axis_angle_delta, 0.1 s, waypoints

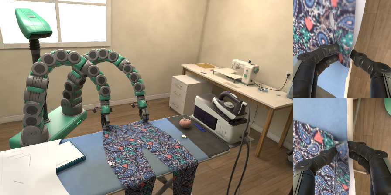R 478 -57 19, 23 -39 -89, -61 65 -45, 18, tips 0 -17 145, 12 16 147, -12 21 147. L 685 138 18, 31 -33 -89, -61 65 -45, 17, tips 0 21 145, 12 -14 146, -12 -14 147. Camera 1015 -1205 805, -22 89 -40, 96 27 7

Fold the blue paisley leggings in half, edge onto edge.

right position: 0.2 -0.1 0.6; rotation: -0.68 0.29 0.67 0.7; gripper: 1.1; thumb: 0.0 0.8 0.0; index: 0.0 0.1 0.0; middle: 0.0 -0.1 0.0
left position: 0.2 -0.1 0.6; rotation: 0.32 0.49 -0.81 0.3; gripper: 1.0; thumb: 0.0 0.0 0.0; index: 0.0 0.7 0.0; middle: 0.0 0.8 -0.1
